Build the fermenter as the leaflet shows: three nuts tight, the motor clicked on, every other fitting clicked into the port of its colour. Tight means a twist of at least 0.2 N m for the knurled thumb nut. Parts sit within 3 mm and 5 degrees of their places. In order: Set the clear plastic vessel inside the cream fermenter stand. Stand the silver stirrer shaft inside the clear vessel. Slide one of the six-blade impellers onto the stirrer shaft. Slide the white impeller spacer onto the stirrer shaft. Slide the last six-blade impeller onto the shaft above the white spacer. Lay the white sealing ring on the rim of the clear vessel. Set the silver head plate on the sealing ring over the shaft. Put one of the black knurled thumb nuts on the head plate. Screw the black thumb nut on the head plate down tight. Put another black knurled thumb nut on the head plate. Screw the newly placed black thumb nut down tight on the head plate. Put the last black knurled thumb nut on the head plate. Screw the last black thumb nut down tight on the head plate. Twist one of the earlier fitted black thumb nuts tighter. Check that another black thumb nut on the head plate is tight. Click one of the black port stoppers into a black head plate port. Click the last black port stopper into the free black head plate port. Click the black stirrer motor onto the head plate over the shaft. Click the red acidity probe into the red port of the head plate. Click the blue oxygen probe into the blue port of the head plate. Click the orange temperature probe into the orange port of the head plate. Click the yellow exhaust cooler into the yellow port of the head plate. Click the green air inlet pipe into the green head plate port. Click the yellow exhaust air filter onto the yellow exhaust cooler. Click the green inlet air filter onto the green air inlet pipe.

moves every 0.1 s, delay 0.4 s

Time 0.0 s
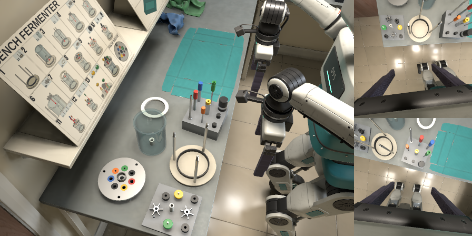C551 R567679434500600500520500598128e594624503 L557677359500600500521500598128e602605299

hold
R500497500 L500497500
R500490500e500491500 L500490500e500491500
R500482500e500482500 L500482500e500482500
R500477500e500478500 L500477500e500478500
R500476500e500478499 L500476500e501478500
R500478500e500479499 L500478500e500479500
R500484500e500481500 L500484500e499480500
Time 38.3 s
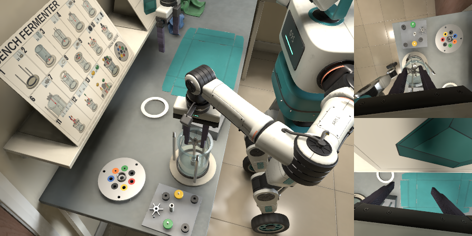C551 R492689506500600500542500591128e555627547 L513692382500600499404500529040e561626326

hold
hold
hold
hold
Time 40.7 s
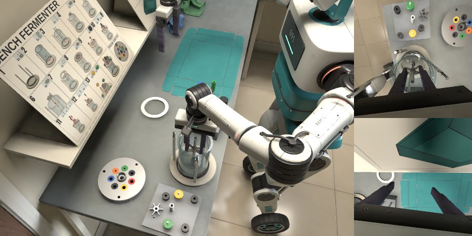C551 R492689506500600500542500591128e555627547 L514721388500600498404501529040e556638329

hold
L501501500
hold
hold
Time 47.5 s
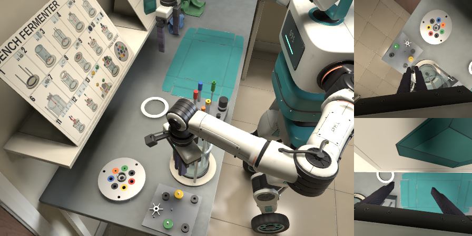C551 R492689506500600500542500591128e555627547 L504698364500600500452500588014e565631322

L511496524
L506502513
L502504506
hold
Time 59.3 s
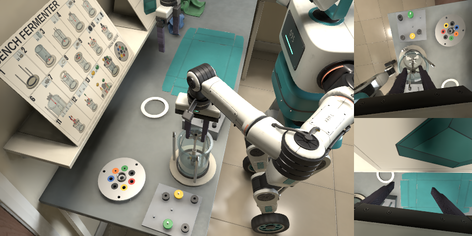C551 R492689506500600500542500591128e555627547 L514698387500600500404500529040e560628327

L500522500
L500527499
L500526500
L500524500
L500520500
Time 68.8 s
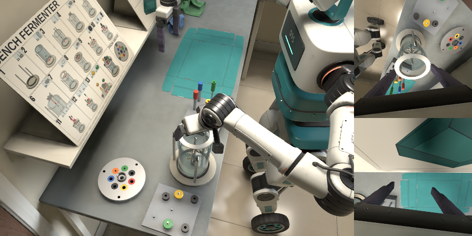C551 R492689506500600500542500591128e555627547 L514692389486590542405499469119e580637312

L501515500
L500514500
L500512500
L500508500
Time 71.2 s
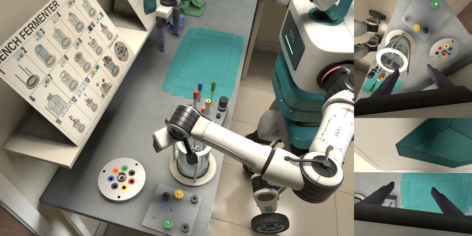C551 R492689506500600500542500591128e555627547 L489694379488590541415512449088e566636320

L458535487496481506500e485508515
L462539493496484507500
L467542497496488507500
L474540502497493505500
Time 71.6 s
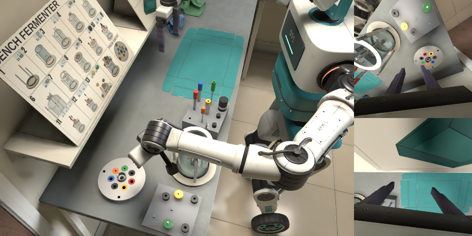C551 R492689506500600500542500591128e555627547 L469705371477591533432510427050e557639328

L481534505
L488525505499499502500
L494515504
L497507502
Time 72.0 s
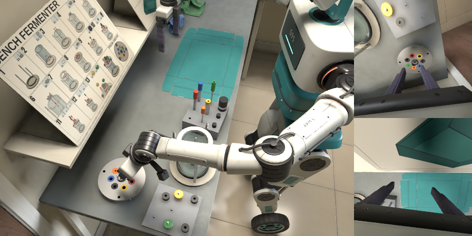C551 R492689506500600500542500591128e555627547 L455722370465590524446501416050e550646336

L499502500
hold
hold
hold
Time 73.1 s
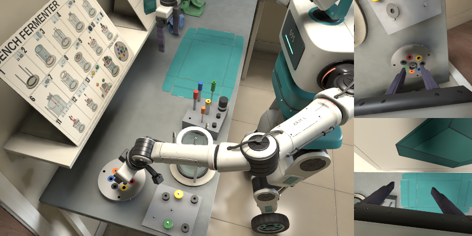C551 R492689506500600500542500591128e555627547 L451729372463590523447500415050e547651342

L498506501
L499503501
hold
hold
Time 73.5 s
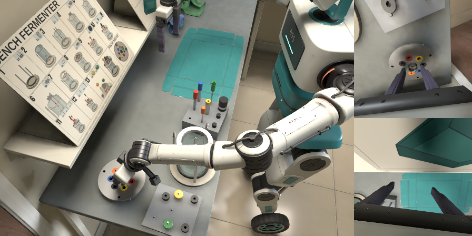C551 R492689506500600500542500591128e555627547 L449735373463590523447500415050e545654347

L500500500501500500469
hold
hold
hold
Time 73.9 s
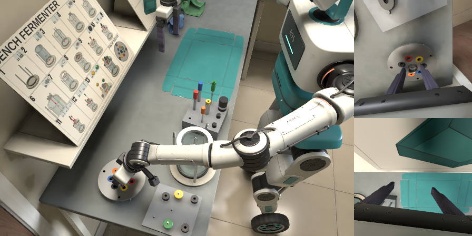C551 R492689506500600500542500591128e555627547 L448736373463590523447500415050e545655348

hold
hold
hold
hold
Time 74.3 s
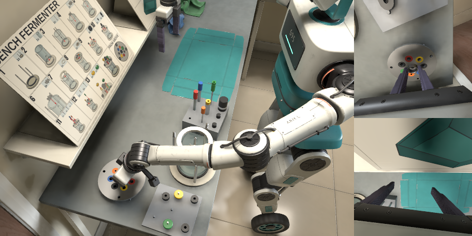C551 R492689506500600500542500591128e555627547 L448736373463590524447501415033e545655348

L500492500
L500483500
L498467501
L498453501501500501500
L501444501
L504444501
L510445503
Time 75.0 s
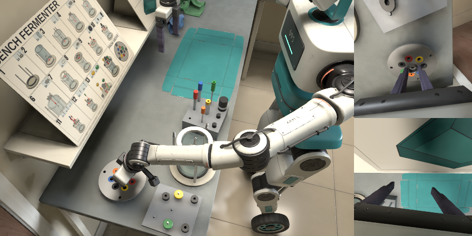C551 R492689506500600500542500591128e555627547 L449734373464590523447501415033e545652346

L519449506501499501500
L528453509502498501500
L534458511502498500500e523477474
L540465512501498500500e523480476
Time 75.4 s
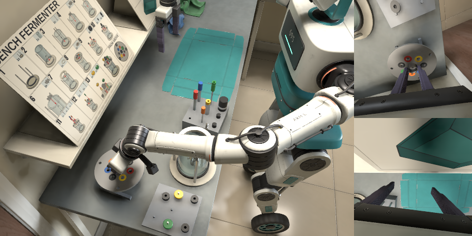C551 R492689506500600500542500591128e555627547 L450710374464590523447501415033e548641340

L544471513501498501500e525485476
L548478514501498501500e526490477
L548482514501498501500e525492480
L549486514500499500500e524496482
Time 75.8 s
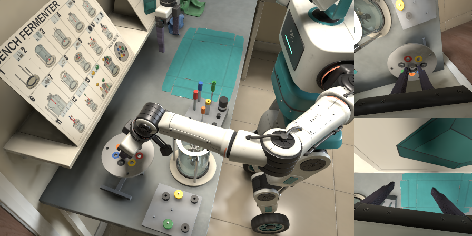C551 R492689506500600500542500591128e555627547 L462695377464590523450502414033e557632329

L550488513500499500500e523498484
L550491513500499501500e524497485
L549494511
L543498508500500500500
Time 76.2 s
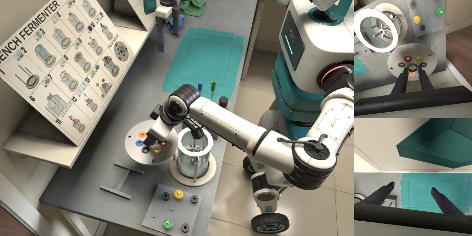C551 R492689506500600500542500591128e555627547 L483688383462590522453501412033e568628320

L535501505
L522503502
L511504500
hold
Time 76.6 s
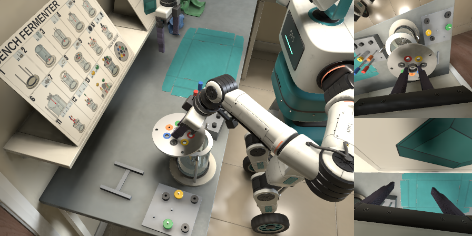C551 R492689506500600500542500591128e555627547 L504687387461590520454501411033e577629314

L501498500
hold
L501495500500500501500
hold
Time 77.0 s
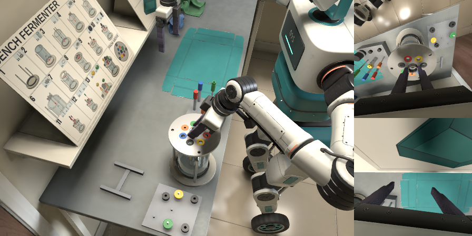C551 R492689506500600500542500591128e555627547 L513690388462590520454501411033e581631312

hold
L501496500
hold
hold
L502498501500505501500
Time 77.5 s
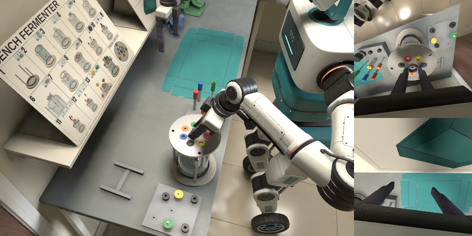C551 R492689506500600500542500591128e555627547 L513690388462590520454500411033e581631312

L502500501500508502500
L502501500501505502500
L501502500501502501500
L501503500
L501502500
L501499501
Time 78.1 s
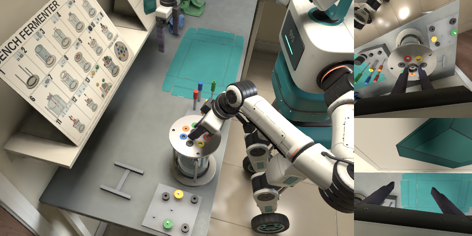C551 R492689506500600500542500591128e555627547 L513692388462589523448500415033e582632311

hold
hold
hold
hold
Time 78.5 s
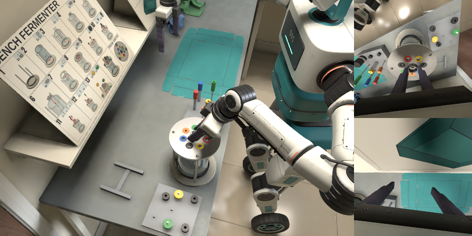C551 R492689506500600500542500591128e555627547 L513694388462590524447500415033e582633311

hold
hold
L501495501
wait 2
L501495500
L501496500
L501501500
L501506500
L501508500
L501506500
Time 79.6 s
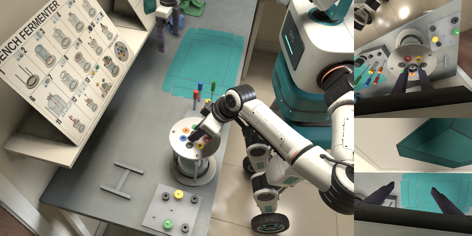C551 R492689506500600500542500591128e555627547 L513694388462589524447500415033e582633311

L501501500
hold
hold
L501496500
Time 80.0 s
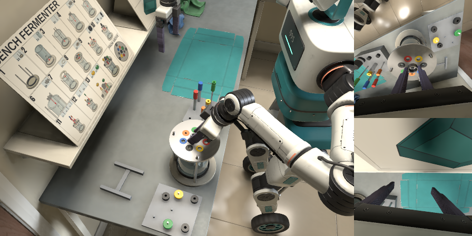C551 R492689506500600500542500591128e555627547 L513698388462589524447500415033e582634311

hold
hold
hold
L501496500
hold
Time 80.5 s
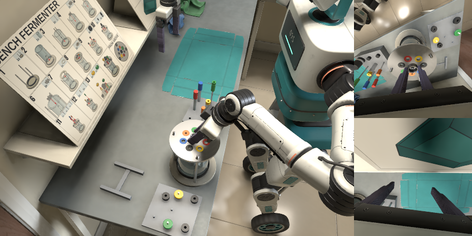C551 R492689506500600500542500591128e555627547 L513698388462589524447500415033e582634311

hold
hold
L501499500500500500513
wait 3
L501500500
hold
L501500500
L500493501
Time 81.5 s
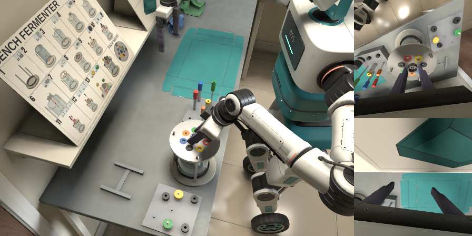C551 R492689506500600500542500591128e555627547 L513697388462589524447500415046e582634311

L501486499
L504486490499502500500
L507489478497504499494
L508492463493509496500
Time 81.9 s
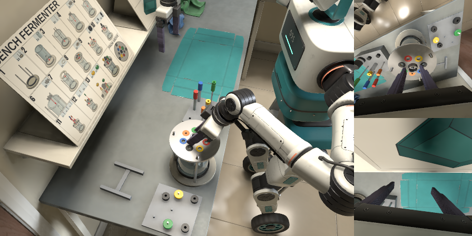C551 R492689506500600500542500591128e555627547 L513696389462589524447500415046e582634311

L507496453489513493500
L501500450488515491500
L496507452488516491500
L494521461489516490500
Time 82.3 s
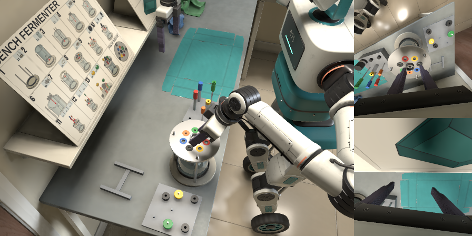C551 R492689506500600500542500591128e555627547 L515691379465591522441497419046e588634308

L495535470489516490500e481498507
L496544480490514490500e477498509
L498548487491510490500
L499550493494505492500
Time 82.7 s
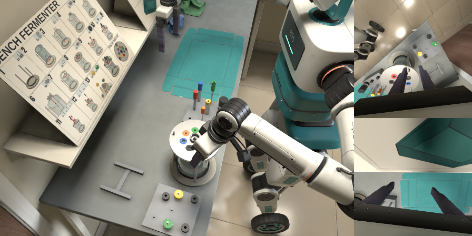C551 R492689506500600500542500591128e555627547 L515695359482598512423494436040e588635308

L500549497497502496500
L500543498
L500534500499500500500
L500523500
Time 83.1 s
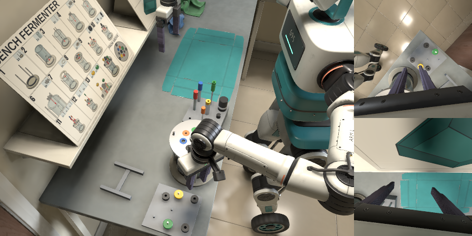C551 R492689506500600500542500591128e555627547 L513716353499600502413500450040e578636313

L500514500
L500506500
hold
hold
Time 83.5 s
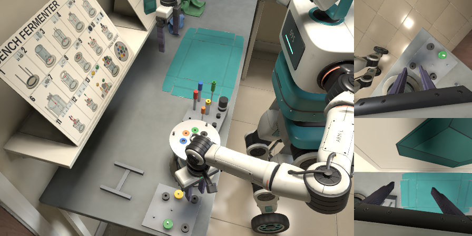C551 R492689506500600500542500591128e555627547 L513731352500600500413500450040e574641315

hold
hold
hold
hold
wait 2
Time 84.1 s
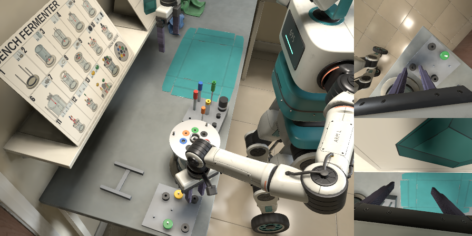C551 R492689506500600500542500591128e555627547 L513733352500600500413500450040e574641315

hold
L500501499
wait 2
L500501500
L500506500
L501512499
L501514499
L500512500e496501502
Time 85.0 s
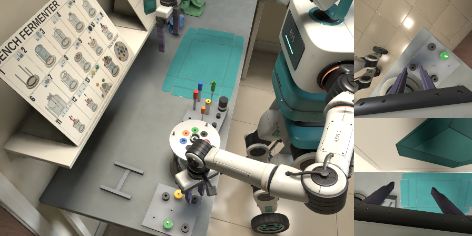C551 R492689506500600500542500591128e555627547 L513733352500600500413500450040e574641315

L500509500e496499502
L500506500
hold
hold
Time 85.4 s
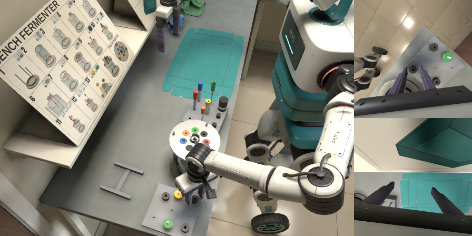C551 R492689506500600500542500591128e555627547 L514739352500600500413500450040e573642315

L500500500500500500472
hold
hold
hold
hold
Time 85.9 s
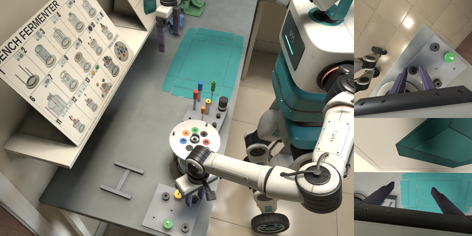C551 R492689506500600500542500591128e555627547 L514740352500600500413500450040e572642316

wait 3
L500492500
L500482500
L500471500
L500462500500499500500
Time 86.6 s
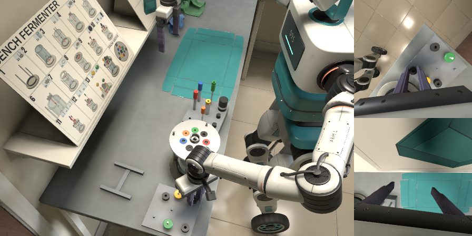C551 R492689506500600500542500591128e555627547 L514740352500600500413500450026e572642316

L499455501500495500500
L499452502500489500500
L499451505500481499500
L497451508500475499500e497484503
